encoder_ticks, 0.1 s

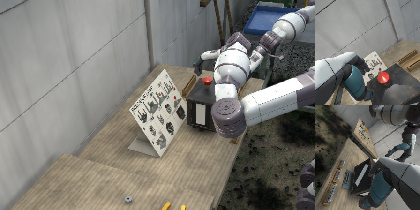R joints 71 73 -79 138 44 -36 2, 496 -151 993, 40 3 -92, 32 93 17, 55, tips 21 6 153, 22 109 154, 8 54 93. L joints 85 38 -74 126 33 -92 76, 635 21 1104, 17 -1 -99, -98 6 -17, 63, tips 21 -17 153, 33 -99 155, 9 -100 155. Torso joints 532. Base. Camera 170 1526 2029, 37 -73 -57, -91 -41 -6
2854,2874,1149,3624,2549,1636,2076,55,21,6,153,22,109,154,8,54,93,3013,2483,1211,3484,2429,1003,2908,63,21,-17,153,33,-99,155,9,-100,155,532,0,0,2048

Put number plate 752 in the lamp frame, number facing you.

2834,2808,1112,3611,2505,1607,2028,48,21,9,153,22,105,154,8,54,92,2989,2594,1215,3566,2373,1081,2887,62,21,-16,154,33,-100,155,9,-99,155,533,0,0,2048
